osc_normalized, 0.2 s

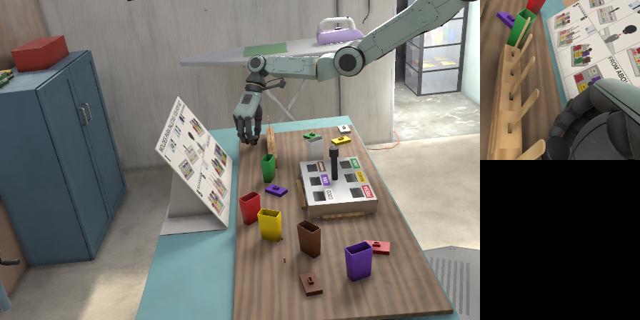R 760 82 53, 0 0 -100, 17 98 0, 30, tips 19 30 149, 31 80 150, 8 80 150, -14 50 69. Base. Camera 102 1487 724, 41 -80 -44, -91 -40 -12

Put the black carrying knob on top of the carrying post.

[0.001, 0.000, 0.003, 0.000, 0.000, 0.000, 0.73, 0.000, 0.000, 0.000, 0.000, 0.000, 0.000, 0.000, 0.000, 0.000, 0.000, 0.000, 0.000, 0.000, 0.000, 0.000]
